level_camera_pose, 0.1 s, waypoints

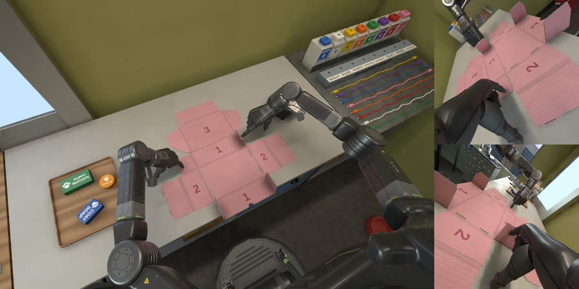R 193 813 528, -17 98 -8, -89 -18 -42, 73, tips 15 -12 123, 16 107 123, 6 43 74, -10 40 66, -22 39 60. L -155 838 349, -10 99 -4, -87 -11 -49, 70, tips 15 12 123, 16 -102 125, 6 -44 75, -10 -40 66, -21 -39 60. Base. Camera 859, 3 87 49, 100 -4 0
R548703382483598492411482458073t500500500i500500500m500500500r500500500l500500500 L461710337490599496413489451070t500500500i500500500m500500500r500500500l500500500 B500500500

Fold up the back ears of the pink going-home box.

R540707378501600501410501457073i500498500l501499501 L461711336489599493413487452055i500510502l501500499
